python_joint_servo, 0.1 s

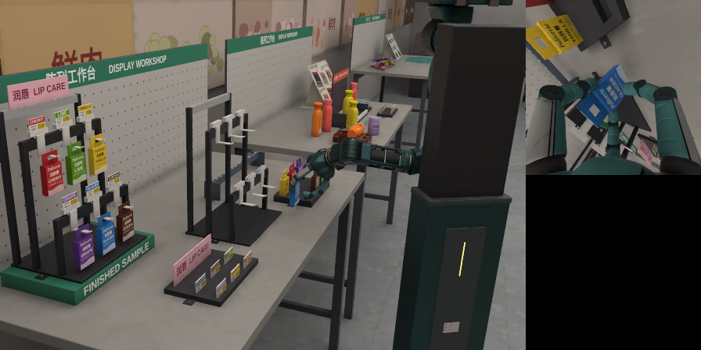R joints -83 -11 110 -60 -69 -76, 247 347 94, 32 52 -79, -94 10 -32, 48, tips 0 -37 152, 21 12 149, -31 18 152. Torso joints 803. Base. Camera -1390 771 700, 93 -17 -32, -17 -98 3
arm.servo_j([-1.456, -0.189, 1.923, -1.045, -1.200, -1.332])
arm.gripper.move(0.048)
arm.move_thumb(0.000, -0.037, 0.152)
arm.move_index(0.021, 0.012, 0.149)
arm.move_middle(-0.031, 0.018, 0.152)
torso.move(0.803)
base.move(0.000, 0.000, 0.000)

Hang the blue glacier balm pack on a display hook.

arm.servo_j([-1.613, -0.106, 1.821, -1.091, -1.324, -1.240])
arm.gripper.move(0.033)
arm.move_thumb(0.000, -0.027, 0.150)
arm.move_index(0.020, 0.012, 0.149)
arm.move_middle(-0.020, 0.011, 0.149)
